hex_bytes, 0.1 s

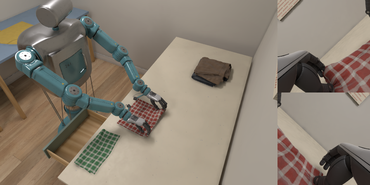R 46 1045 705, 43 87 -26, 74 -50 -44, 30, tips 15 25 124, 21 69 126, 4 69 126. L 156 1045 893, 43 87 -26, -75 50 44, 30, tips 15 -24 124, 21 -69 125, 4 -69 126. Base. Camera 1852, 0 71 71, 100 0 0

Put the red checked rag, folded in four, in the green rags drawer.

8008227BE83F806804B1C8008008008008008008008008007FE7DE7BD7C17F9804B17800800800800800800800800800800800800
